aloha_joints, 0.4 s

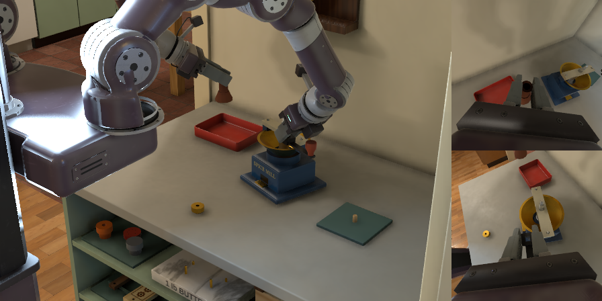R joints 21 44 50 55 -119 -53 -141, 521 -197 174, 23 66 -72, 95 -32 1, 24. L joints 1 52 33 70 118 42 26, 632 72 206, 61 -57 -55, -68 -73 0, 22. Torso joints 821. Base. Camera -704 -1054 896, 68 57 -46, 64 -77 -2
[0.025, 0.915, 0.567, 1.224, 2.062, 0.730, 0.456, 0.23, 0.363, 0.773, 0.877, 0.952, -2.073, -0.918, -2.453, 0.25, 0.821, 0.000, 0.000, 0.000]

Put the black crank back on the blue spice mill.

[0.026, 0.913, 0.569, 1.225, 2.062, 0.732, 0.455, 0.01, 0.231, 0.821, 0.732, 0.883, -2.115, -0.952, -2.240, 0.00, 0.821, 0.000, 0.000, 0.000]
